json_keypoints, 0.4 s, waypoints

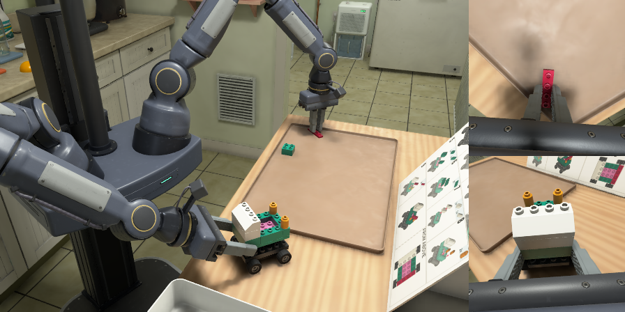R 513 -12 57, 34 80 -49, 92 -39 0, 63. L 312 541 27, 0 0 -100, -39 -92 0, 13. Base. Camera 936 -464 609, -60 62 -51, 72 69 -1
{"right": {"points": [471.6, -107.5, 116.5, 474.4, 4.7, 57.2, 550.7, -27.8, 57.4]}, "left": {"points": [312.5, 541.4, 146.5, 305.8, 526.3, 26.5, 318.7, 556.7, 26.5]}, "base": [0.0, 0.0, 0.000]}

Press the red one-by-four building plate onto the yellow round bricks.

{"right": {"points": [471.6, -107.4, 114.5, 478.8, 2.6, 54.7, 545.9, -26.1, 54.5]}, "left": {"points": [312.6, 541.4, 141.6, 308.4, 532.3, 21.6, 316.2, 550.7, 21.7]}}
